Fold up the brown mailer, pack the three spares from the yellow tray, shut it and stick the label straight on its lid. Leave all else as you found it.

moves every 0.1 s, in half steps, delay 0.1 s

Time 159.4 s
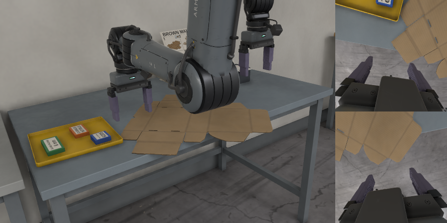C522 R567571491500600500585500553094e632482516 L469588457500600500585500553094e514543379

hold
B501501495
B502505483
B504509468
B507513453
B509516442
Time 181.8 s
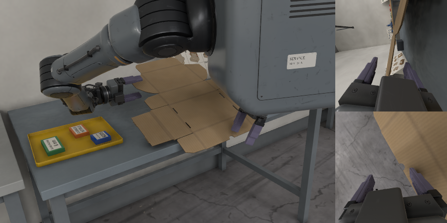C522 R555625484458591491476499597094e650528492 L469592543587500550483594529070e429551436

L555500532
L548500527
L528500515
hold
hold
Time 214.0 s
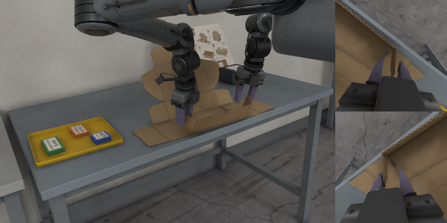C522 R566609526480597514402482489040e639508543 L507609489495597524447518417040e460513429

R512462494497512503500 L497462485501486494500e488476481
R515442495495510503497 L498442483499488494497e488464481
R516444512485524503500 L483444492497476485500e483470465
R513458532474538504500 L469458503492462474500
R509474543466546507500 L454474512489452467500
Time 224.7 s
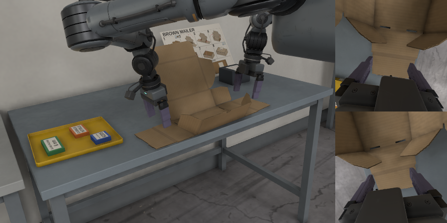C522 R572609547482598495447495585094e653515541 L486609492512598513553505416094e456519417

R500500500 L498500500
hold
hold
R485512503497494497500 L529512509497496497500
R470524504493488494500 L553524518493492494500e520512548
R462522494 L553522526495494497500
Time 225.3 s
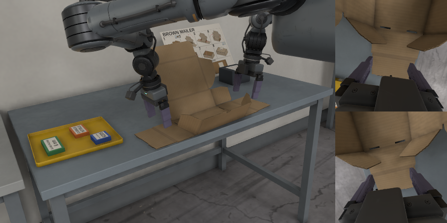C522 R571610547483598493446496584094e651516541 L488610493513598513555504416094e457520418

R459516481 L545516529
R457514472500500500500 L544514524
R458512470 L545512527
R459512472 L542512530
R459512472 L542512530
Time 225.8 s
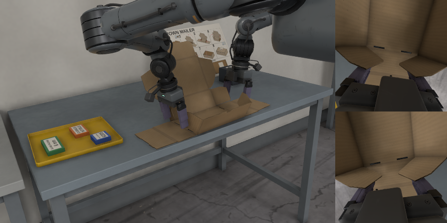C522 R560615542485598491443499582094e638519542 L501615501514599511557501418094e463524430

R456512469 L545512529
R454512469 L547512529
R459512472 L541512528500500498500
R470512479498500500466e466504494 L530510521500500498466
R482508488 L518508510
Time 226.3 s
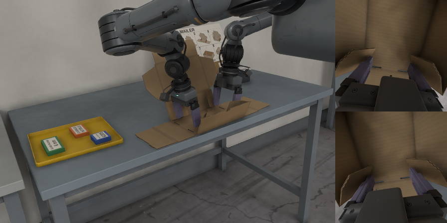C522 R549618534485599491443499582094e627523540 L513619509514599510557501418094e470527440

R497504497 L503504503
R513502507 L488502491
R529502517 L473502482
R545504529 L456504469
R557502539 L443502462e465486455
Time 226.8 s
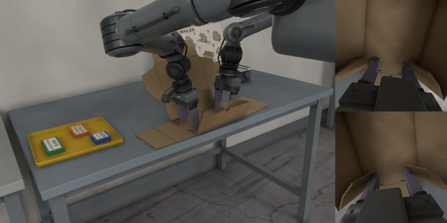C522 R550620535486598490443500582060e627523540 L512620508514598511557501418060e470528439

R560496542 L440496458
R555490539 L443490462
R534494522 L466494478
R511498507 L489498493
hold
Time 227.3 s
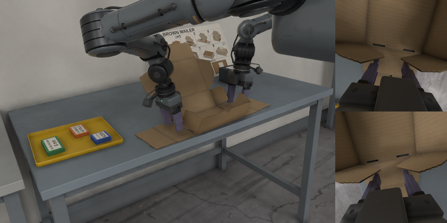C522 R563619544486598490443500582060e640521541 L498619499514598511557501418060e462525428

L500500500
R500500500
R505498503502500500534 L497498497500498500534
R527490518503502503500 L473490482502494502500
R546484533505510503500 L452482467503488505500
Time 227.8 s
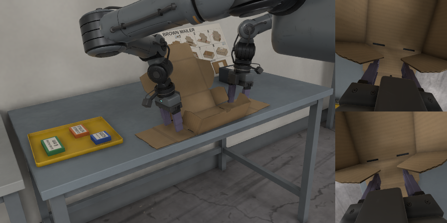C522 R564619545486599491443499582060e641521541 L498619498514598511557501418060e462525427

R548486533502534498500 L454486467500464502500
R537492525497558495500e531496497 L466494478496442499500
R526496520495568495500e519496498 L476498486492432498500
R519500517494570492500 L482500490490430498500
R516502512494570492500 L484500490491430496500
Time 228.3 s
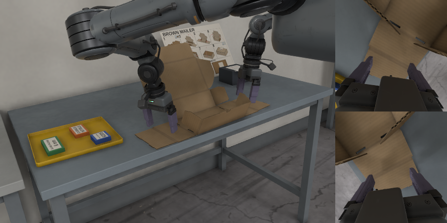C522 R574616552485599497478500598094e651519541 L487616491508599513585500447094e458524417

R515502507494570492500 L482502488491432496500
R516502510494570492500 L484502488491432496500e502502502
R516500512494568492500 L486502491490432498500
R516500512494568492500 L486500491490430498500
R514502509494568492500 L486500489491432496500e499490506
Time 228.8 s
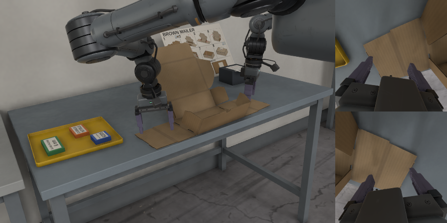C522 R579616555491600499544505589094e652521540 L483616488504600508599495511094e458526417

R513502507494560492500 L486502489491442496500e497484505
R511500507495548495500 L487500493493452496500
R507498506497528497500 L495500497496472499500
R504500501
hold
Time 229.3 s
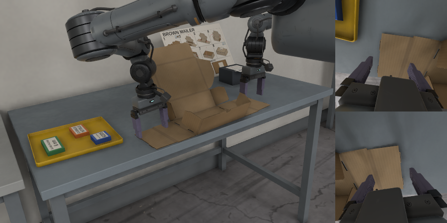C522 R582616558496600497582505557094e651523540 L480616486504600503582495557094e458525417

hold
R495514497 L502514500
R492528492 L505528503
R492530490 L505528503
R492522492 L505522503
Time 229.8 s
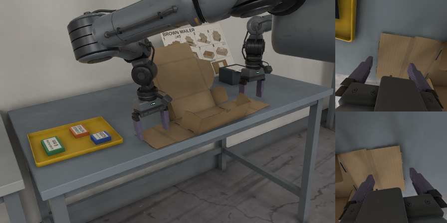C522 R581619557496600497582505557094e650525540 L481619486504600503582495557094e459526418

R489512493 L509512506
R489506493 L510504508
R491502494e491496502 L512500509
R490502492 L511500507
R489502493 L507504504
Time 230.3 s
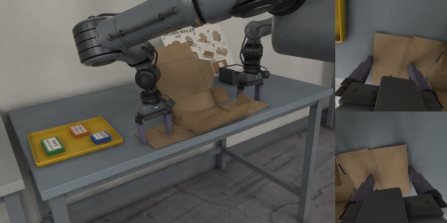C522 R579622555496600497582505557094e647527539 L483622488504600503582495557094e460528420

R489504493500500502500 L505504503
L505504503
hold
hold
R491496494 L505496503
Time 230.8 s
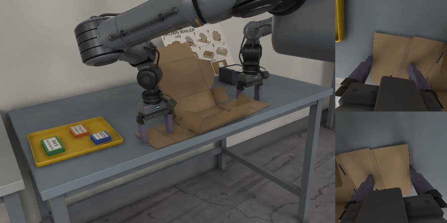C522 R579623555498600498582503557094e646526539 L483622488503600502582497557094e460528421

R491488494 L505488503
R491480494 L505482503
R493480496 L505482505
R500490502 L500490500
R507500506 L493500494
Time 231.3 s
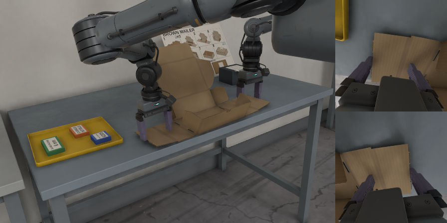C522 R578619554497600498582504557094e647525540 L483619488503600502582496557094e460527421

R509514506 L491514494
R505524503 L497522497
R498516500 L502516500
R495504497 L503506503
R489504493 L509504506
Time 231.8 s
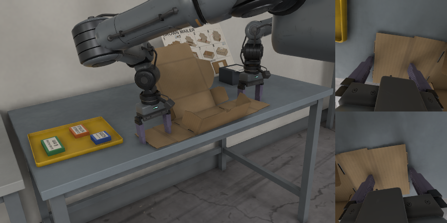C522 R579622555496600497582505557094e648526539 L482622487504600503582496557094e460528419

R486502491 L514502509
R488496491 L512498509
R491490494 L507492506
R491480494497500505500 L509480506503500495500
R489470493496500507500 L509470506506500493500
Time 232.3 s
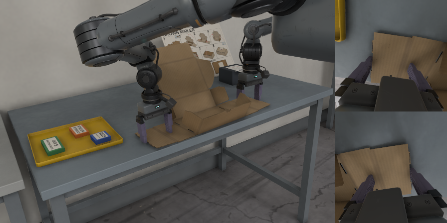C522 R578621554497600498582504557094e646527539 L483621488503600502582496557094e460529421

R487460493494500509500 L510460509506502491500e487480483
R485454493491500512500 L512452509509502488500e487476485
R484450490491500514500 L516450512509500486500
R482450488491498514500 L518448512509500486500
R480448487491500514500e518478502 L522448513509500486500
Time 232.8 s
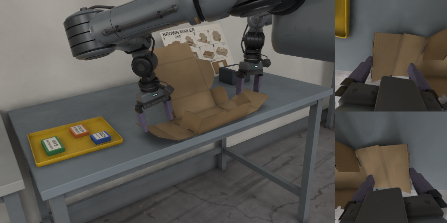C522 R576610553488599492581514556094e651523540 L485610489512599508581486557094e457524416

R477446485491500512500e516468504 L523446515509500488500
R471444481493500511500e505462507 L528444521508500490500
R465446476493500511500e496458507 L534446524507500489500e495468511
R459450472493500511500e490468506 L541450528506502491500e498466518
R456458469494500509491 L542456530506502491491
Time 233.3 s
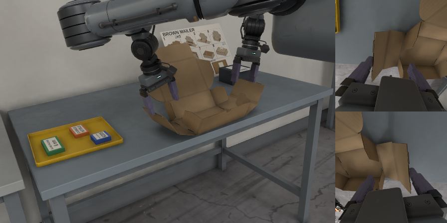C522 R569595548479597486580526555094e654514541 L492595494521597515579474555094e455518415

R454470467494500509500 L549470529506500491500
R452482467494498509481 L548482531506500491481
R454490469494500507500 L546490531504500491500
R455494471494500507475 L544494531504500493489
R457500472496500507500 L542500530506500493500
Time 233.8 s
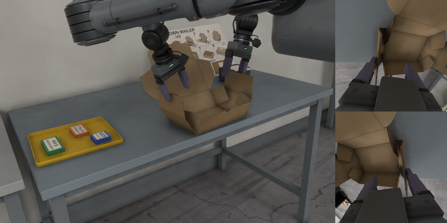C522 R557589539472594480577534553069e648513542 L505589503528594519577466554068e457517421

R461506473497500505495 L541506528505500495495
R463508473497500505500 L538510523503500497500
R466508476 L534508522501500496500
R477506485e484500500 L523506515
R491504494498500502500 L509502506502500498500
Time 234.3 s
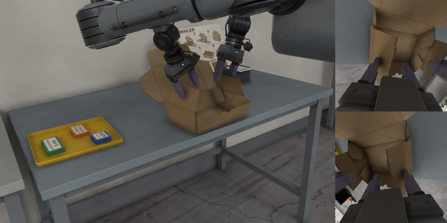C522 R546590532468592478576538553060e641516542 L515590510532592522576462553060e461520429

R521500515 L479502485e487494477
R552502534 L448504466e476488453
R569516546502500498500 L431514452498500502500
R575530550503500497500 L426528448497500503500
R571540547503500495500 L429540451497500505500
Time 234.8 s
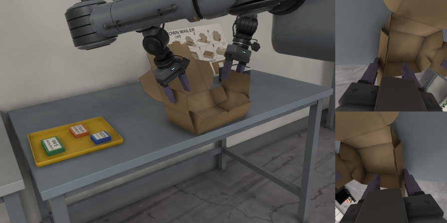C522 R557593540469593478576538553060e649515542 L504593502531593522576462553060e458519421

R566544544504500493500 L434544456497500505500
R564538543506500493500 L437536459494500507500
R560524542506500493500 L439526460494500507500
R537512525 L465514476497500505500
R511504507 L488504491
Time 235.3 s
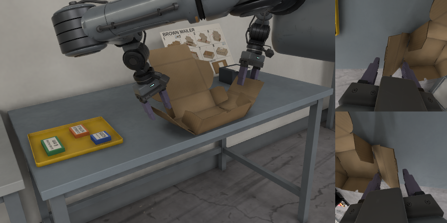C522 R575602552474595482578531554060e659516540 L487602490526595518578469554060e454520409

hold
hold
R500500500
hold
R502484500500500498500 L500494500
R503454503e505470503 L496482499500500502500
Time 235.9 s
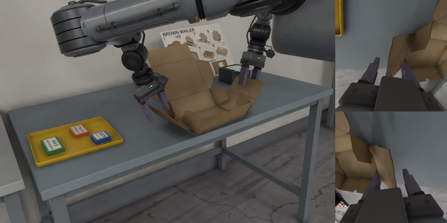C522 R575602552474595482578531554060e659516540 L486602490525595518578469554060e454520408

R501430504505496497534 L495470497e496480501
R500422502507486495500e492450508 L495464497497500503500
R490444492507470495500e475444511 L493462496497500503500
R481482485511450496500e459452509 L493460494497500503500
R473506482513436497500 L489460493499500506460e495464497
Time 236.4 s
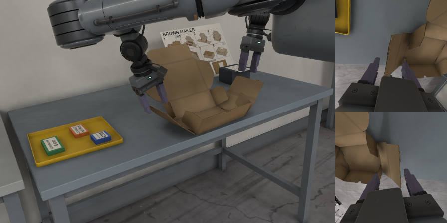C522 R575586552479597484572526565073e658505541 L485594489523596516579472555060e453515408

R472514479515432497500 L483464494502498511460e494466490
R472512479515432497500e443472506 L478476497509496514460e494482480
R473512482513434497500e442466503 L474496498516494518500e494494464
R473512484513434497500e446480502 L469508499522494521467
R471514481515434497500e451488501 L469512499524494522500
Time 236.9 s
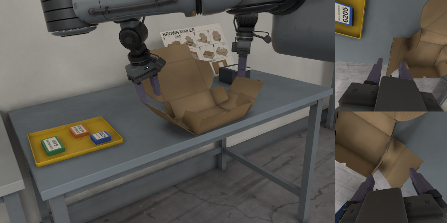C522 R567589547491599488518513597094e642497543 L480587488511597523580478556037e452509403

R471512483515434497500e451488499 L469510499524494520500
R471512483515432497500e448486494 L471510500522494519500
R473512484513438497500 L477510501519494517500
R478510487511448498500 L482506500515496514500
R485506493508464500500 L485502501510498510500
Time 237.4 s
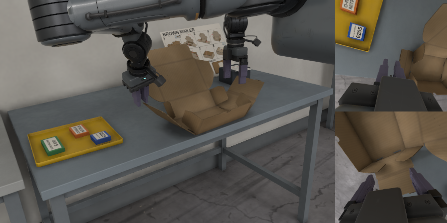C522 R560593542499600499457501590094e628494542 L472590488491590542581482556019e451512391

R493504496504484499500
hold
hold
hold
R499506504491500496500 L500502500
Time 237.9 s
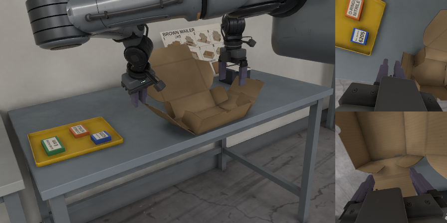C522 R558593541499600502442498582094e625493542 L470590488487588546581483556019e451513389

R496512507484500490500 L500504500
R494514509482502488500 L500506500
R494516507484502490500 L500506500
R499520504491500494500 L502506500
R502520500 L502508500
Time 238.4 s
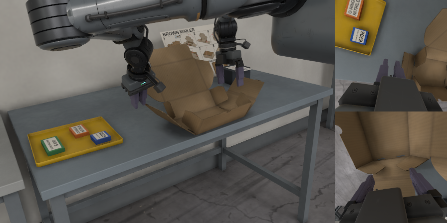C522 R557597543507599489443513581094e618496540 L470591488487588546581483556019e451513389

R505514495 L500508500
R507508489502500500500 L500508500
R509512488512500509500 L502508500
R506516491523500515500 L502510500
R506514493516500512500 L502510500
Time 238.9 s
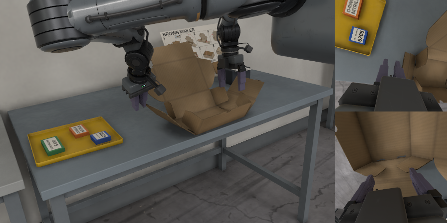C522 R558600541503600496443505582094e620498541 L470594488487588546581483556019e452514389

R501508496505500503490 L500510500
R497508497500500500500 L500508502
R495508495498500500476 L500510498
R495510493 L500512498
R494512492498500500469 L500510498
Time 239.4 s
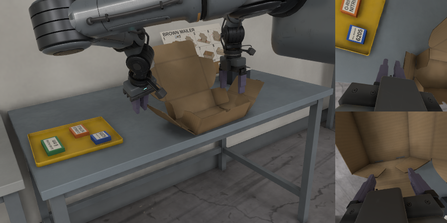C522 R558602540500600500443500582079e623499542 L471596488487588546581483556019e452515390

R493510494 L500508500
R495508495498500500485 L502508500
R495510495 L502508500
R495510495498500498488 L500508500
R495514495497500497500e484500498 L500508500
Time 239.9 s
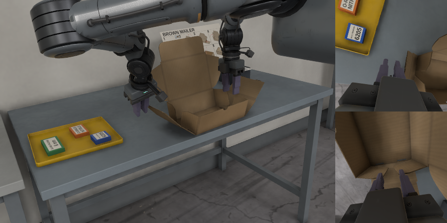C522 R556604539500600499443501582035e622500541 L471599489487588546581483556019e452516390

R497512497497500497490e486504497 L500508500
R498516498495500497500e486506497 L500508500
R498514498495500497493e486506497 L500506498
R500516498497500497500e492514500 L498504498
R500514498e496510501 L498504498
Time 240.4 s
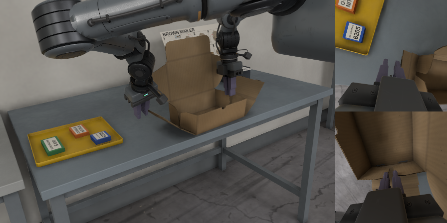C522 R556606539504600495443506582011e618501540 L471601489487588546581483556019e452517390

L498504500
L500504500
hold
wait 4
L499500496
hold
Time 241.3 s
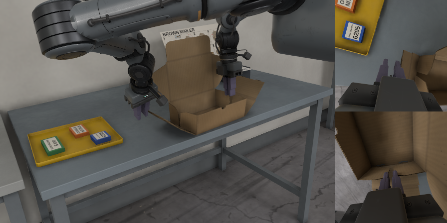C522 R556606539504600495443507582011e617501540 L471602489487588546581483556019e452517391

hold
hold
R500512498503500503489
R500514500509500506500
R500514500510500508500
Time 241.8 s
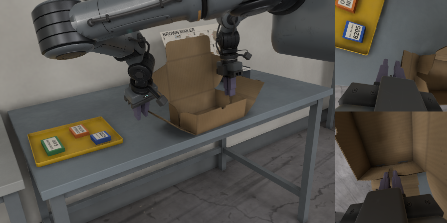C522 R556606539503600497443504582011e618501541 L471602489487588546581483556019e452517390

R498514500508500508500
R500516498505500505500
R500510498503500503500
hold
L500500500
